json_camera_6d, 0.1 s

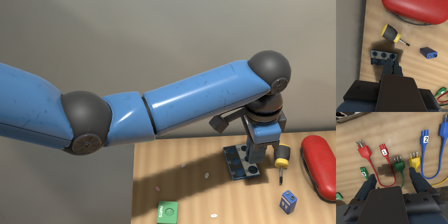R 80 369 573, 6 69 72, -5 72 -69, 94. L 180 88 845, 5 69 72, 15 71 -69, 9. Camera 737, -6 -69 -72
{"right": {"position": [0.080, 0.369, 0.573], "rotation": [0.997, -0.003, -0.075, -0.050, 0.720, -0.692], "gripper": 0.094}, "left": {"position": [0.180, 0.088, 0.845], "rotation": [0.988, -0.142, 0.064, 0.146, 0.707, -0.692], "gripper": 0.009}}

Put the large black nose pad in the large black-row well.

{"right": {"position": [0.080, 0.370, 0.574], "rotation": [0.997, -0.002, -0.075, -0.050, 0.720, -0.692], "gripper": 0.094}, "left": {"position": [0.180, 0.095, 0.850], "rotation": [0.984, -0.160, 0.082, 0.172, 0.703, -0.690], "gripper": 0.009}}
